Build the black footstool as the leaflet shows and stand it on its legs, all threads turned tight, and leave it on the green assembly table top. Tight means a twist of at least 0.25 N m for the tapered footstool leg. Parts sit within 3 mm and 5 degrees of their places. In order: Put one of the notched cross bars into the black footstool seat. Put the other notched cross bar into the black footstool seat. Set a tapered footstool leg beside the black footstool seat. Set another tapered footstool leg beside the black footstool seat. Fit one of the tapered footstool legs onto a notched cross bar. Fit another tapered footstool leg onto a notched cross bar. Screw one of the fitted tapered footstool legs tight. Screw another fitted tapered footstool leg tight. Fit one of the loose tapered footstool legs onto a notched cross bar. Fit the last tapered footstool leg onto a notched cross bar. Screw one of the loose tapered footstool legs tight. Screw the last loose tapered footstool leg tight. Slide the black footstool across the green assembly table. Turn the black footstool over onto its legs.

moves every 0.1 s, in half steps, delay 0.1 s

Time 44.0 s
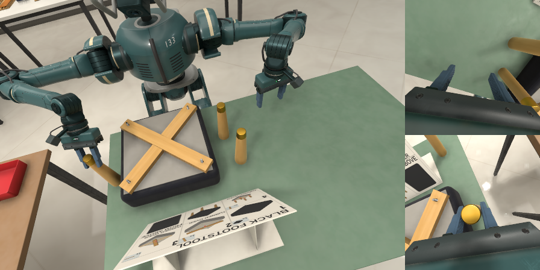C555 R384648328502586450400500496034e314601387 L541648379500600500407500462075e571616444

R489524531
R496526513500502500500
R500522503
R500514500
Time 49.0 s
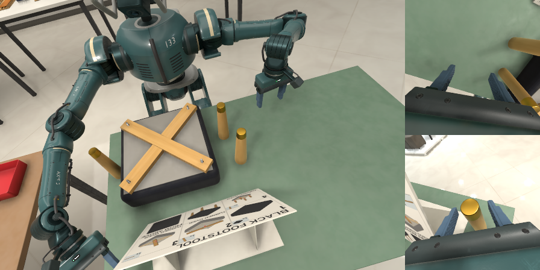C555 R422653242557559442428501430065e372618347 L541648379500600500407500462075e571616444

hold
R500500500500500500460
R500500500500500500460
R500500500500500500460
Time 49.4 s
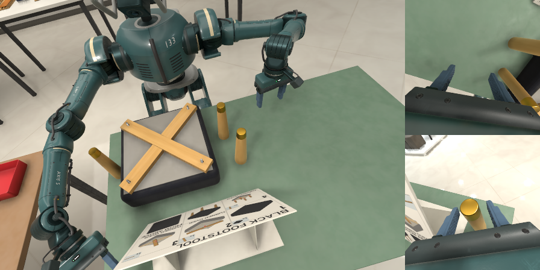C555 R422653242556559442428500431056e372618347 L541648379500600500407500462075e571616444

R500500500500500500460
R500500500500500500460
R500500500500500500466
hold
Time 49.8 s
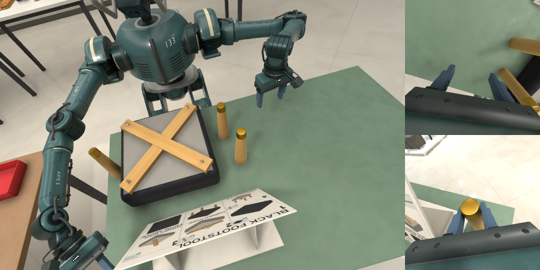C555 R422653242556559442428500431033e372618347 L541648379500600500407500462075e571616444

hold
R500490500
R499480501500502500500
R493468513499504501500
R485466527500506503500
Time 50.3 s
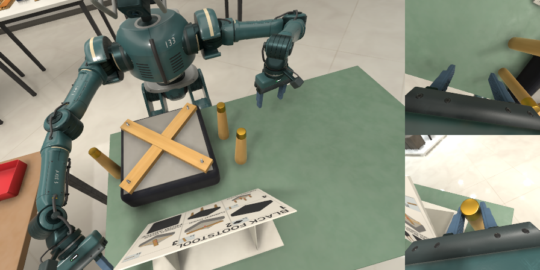C555 R422650243556559441427500431033e371617347 L541648379500600500407500462075e571616444

R475476546501510501500
R470490557503514500500
R467498566503518500500e417444537
R463500576503522500500
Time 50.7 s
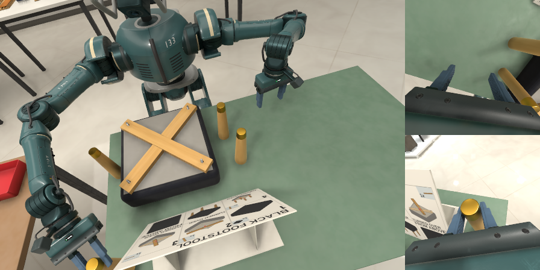C555 R416647253549560437421499439033e354609352 L541648379500600500407500462075e571616444

R459502586503526500500
R457504589504530498500
R457502586503530500500
R454500586501530501500
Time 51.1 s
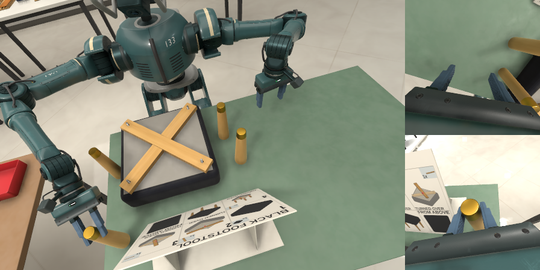C555 R405647273533561428409500458033e335596365 L541648379500600500407500462075e571616444

R454498586500532500500
R452496587499532499500e450514546
R454498586499530499500e458512543
R460506570497528500500e471512530
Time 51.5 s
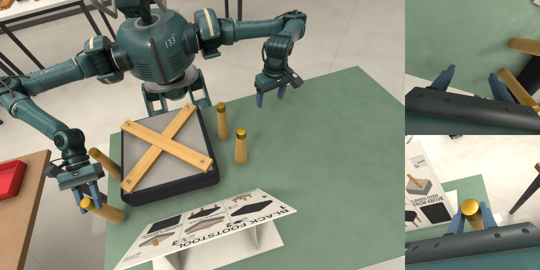C555 R396647290518560422403500477033e325598373 L541648379500600500407500462075e571616444

R469514550497526500500
R482522527499516499500
R493526507500508500500
R497520500
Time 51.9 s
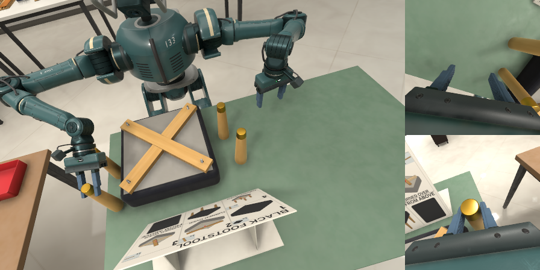C555 R390650300507559419400501492033e321601377 L541648379500600500407500462075e571616444

R500514500
R500506500
hold
hold
R500504500500500500532
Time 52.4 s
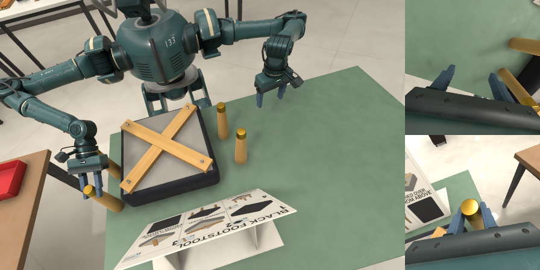C555 R390653300506559419400500493033e321602376 L541648379500600500407500462075e571616444

hold
hold
R500498500
hold
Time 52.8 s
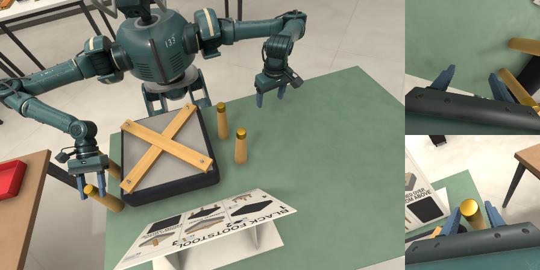C555 R390653300506559419400500493057e321602376 L541648379500600500407500462075e571616444

hold
hold
hold
R499484504
R500466511
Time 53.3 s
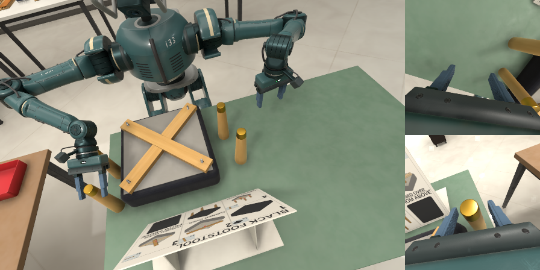C555 R390653300506559419400500493065e321602376 L541648379500600500407500462075e571616444

R499440521
R498426526e488478524
R498434523
R499456516
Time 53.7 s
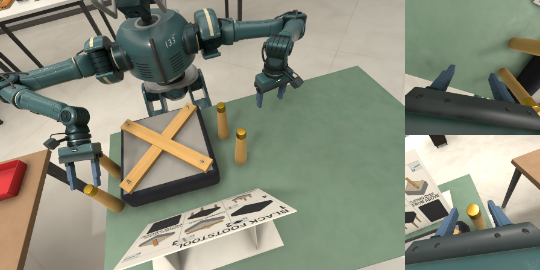C555 R390639304506559419400500493065e319599380 L541648379500600500407500462075e571616444

R500480508
R500494503
hold
hold
B496499500
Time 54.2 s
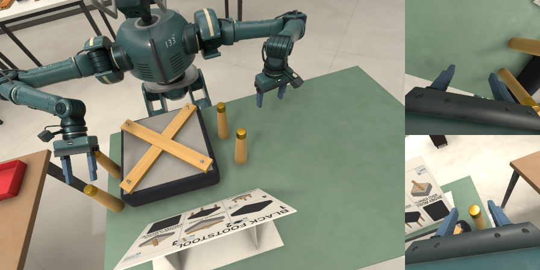C555 R390635306506559419400500493065e318598382 L541648379500600500407500462075e571616444

B484495501
B469491501
B458487501
B455486502
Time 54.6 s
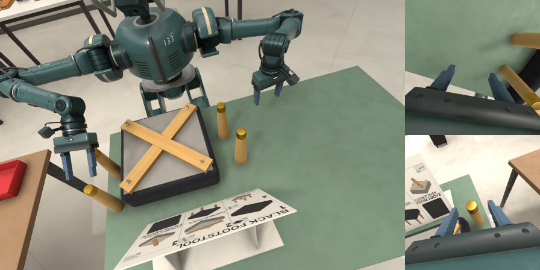C555 R387636311506559419400500493065e315598388 L538648385500600500408500462075e567616450

B462488502
B475493501
hold
hold
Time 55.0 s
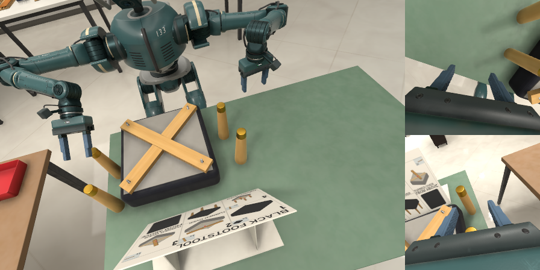C555 R379635328507559419400500492065e307598403 L530648401500600500408500462075e559616467

R501502496
hold
hold
hold
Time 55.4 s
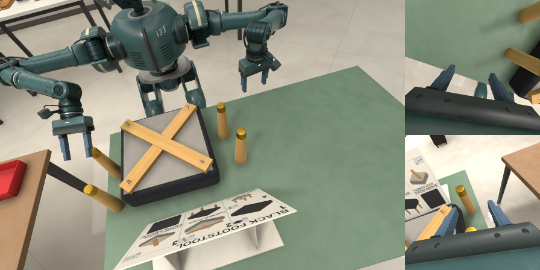C555 R379635326507559419400500492065e307598402 L530648400500600500408500462075e559616466

hold
R500496500 L500496500
R500484500e500484500 L500484500e500484500
R500470500e500468500 L500470500e500468500
R500458500e500460500 L500458500e500460500
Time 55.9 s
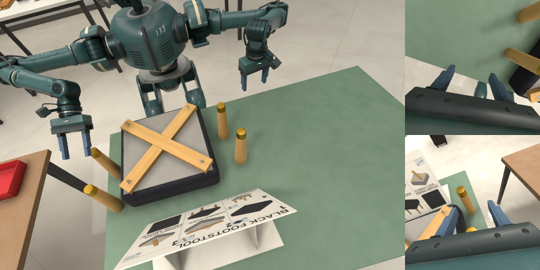C555 R379633326506559419400500492065e307596402 L530645400500600500408500462075e559615466

R500450500e500458500 L500450500e500460497
R500450500e500456500 L500450500e500456497
R500454500e500456500 L500454500e500454500
R500456500e500456500 L500456500e500456500
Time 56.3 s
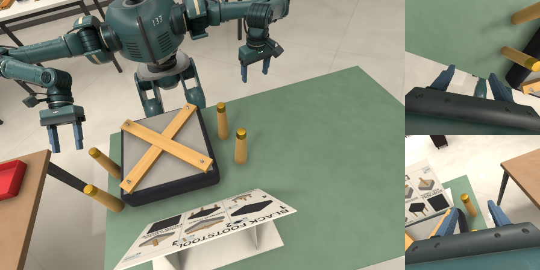C555 R379622326506559419400500492065e307587402 L530635401500600500408500462075e559605465

R500458500e500456500 L500458500e500458500
R500458500e500456500 L500458500e500456500
R500458500e500456500 L500458500e500456500
R500456500e500456500 L500456500e500456500
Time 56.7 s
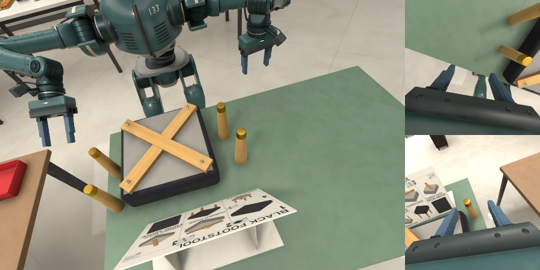C555 R379612326506559419400500492065e307577402 L530625401500600500408500462075e559596465

R500458500e500458500 L500456500e500456500
R500460500e500458500 L500460500e500456500
R500470500e500460500 L500470500e500460503
R500482500e500472500 L500482500e500472503
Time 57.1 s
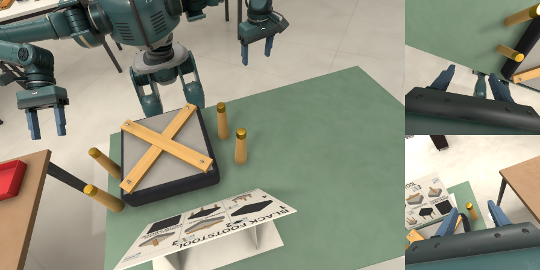C555 R379603326506559419400500492065e307568402 L530616401500600500408500462075e559586466

hold
hold
R500500500
hold
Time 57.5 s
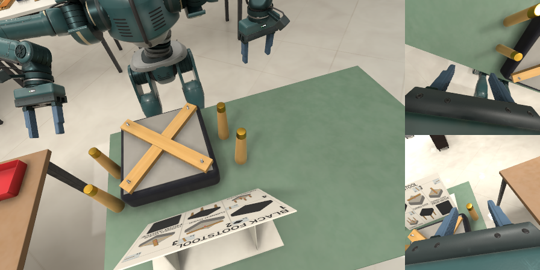C555 R379602326507559419400500492065e307564402 L530615401500600500408500462075e559583466

hold
R501508501504496504500 L495506485500488500490
R503520506512492511500 L489512468500472500500
R504538510522482524500 L482522444500446500500
R503550514530472532500 L474530426499422501500
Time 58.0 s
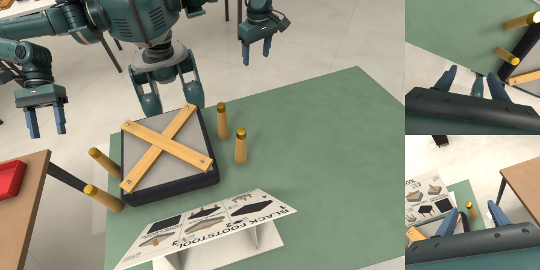C555 R379604327507562422401497489065e308564402 L529616397500600500412500452065e559584462

R505556515540464536500 L470534413499406501500
R506558520545458537500 L468534412500396500500
R506560523546452536500 L470534410500390500500
R506560523547448532500 L470536410499388501500
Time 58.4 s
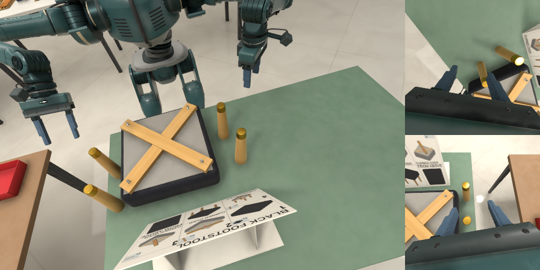C555 R380616331505583444411479461065e312561397 L523623380500600501461501408065e555588445

R505556521547446526500e536490465 L468536412497390500500
R505554521546446522500e536496465 L470536413500392500500
R505552521541450515500e532508467 L471534414500400500500
R505550521538454509500e530514468 L473532416497412500500
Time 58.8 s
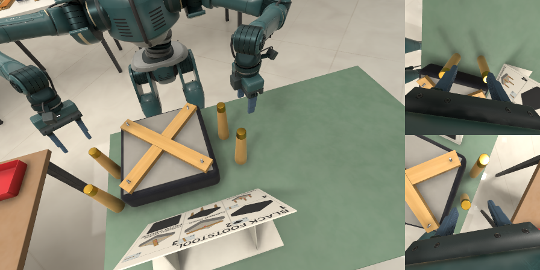C555 R381629335502597478438483423065e319560390 L516631360500600501541501409065e546592427

R503536514527466504500 L479524435497436500500
R503522508516480501500 L486516459500462500500
R502508504 L494506480499482499500
R501502501 L498500493
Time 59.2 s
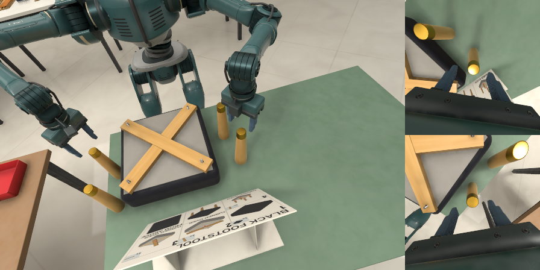C555 R382637339500600500461500408065e325563384 L512637346500600501581501441065e536594416

R501500501500500500500
R500500500 L500500500
hold
hold
hold
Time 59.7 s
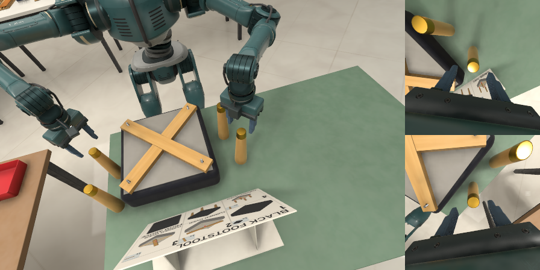C555 R382637339500600500461500408065e325563384 L512637346500600500581500442065e536594416

L501500499
hold
L501498499
hold
hold
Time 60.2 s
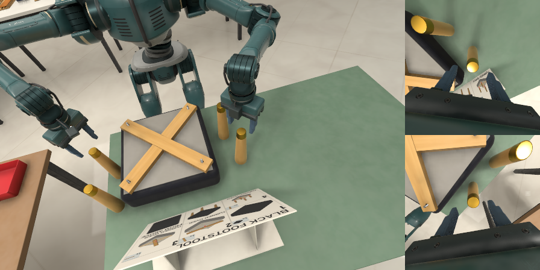C555 R382637339500600500461500408065e325563384 L512637345500600500581500442065e536594416

hold
R500512500 L500512500
R500526500 L500528500
R499546499 L503548500
R497560497 L504562498
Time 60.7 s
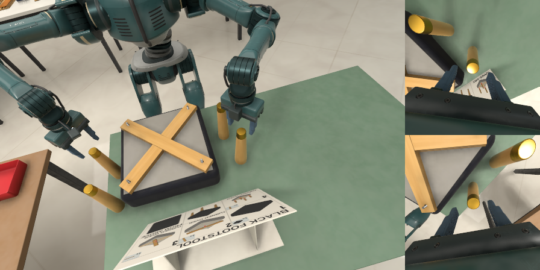C555 R382641339500600500461500408065e325565383 L512641345500600500581500442065e536597416

R497564497 L501564499
R499558499 L500558500
R499540501 L500540500
R500522500 L501522499499500501500
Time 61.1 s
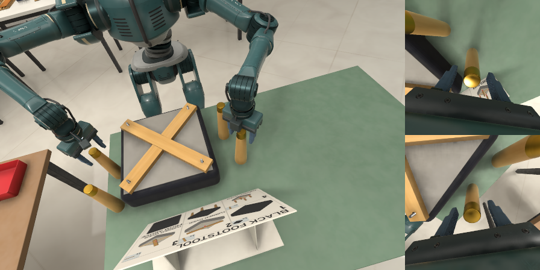C555 R382653338500600500462500408065e326569382 L512653345501600500581500442065e535601417

R500510500 L500510500
hold
hold
hold
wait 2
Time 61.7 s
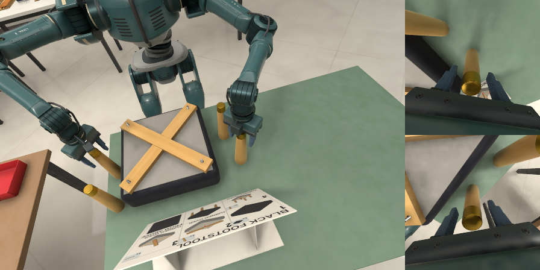C555 R382656339500600500462500408065e327571381 L512656345500600500581500442065e535602417

R501498499
hold
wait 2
R500500500500500500460 L500500500500500500460
R500500500500500500460 L500500500500500500460
